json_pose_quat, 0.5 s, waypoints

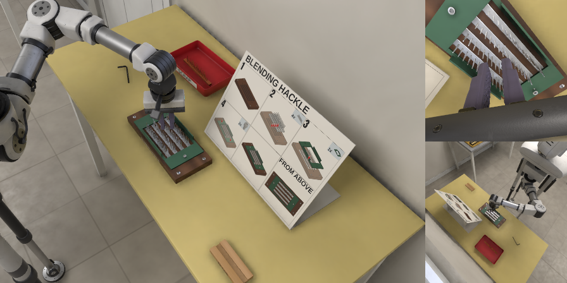R 654 -88 101, 0 1 -100, -86 51 0, 16. Base. Camera 298 -818 1008, 37 51 -78, 81 -58 0
{"arm": {"position": [0.654, -0.088, 0.101], "rotation": [0.001, -0.493, 0.870, 0.003], "gripper": 0.016}, "base": [0.000, 0.000, 0.000]}

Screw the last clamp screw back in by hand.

{"arm": {"position": [0.657, -0.025, 0.099], "rotation": [0.004, -0.868, 0.497, 0.003]}}
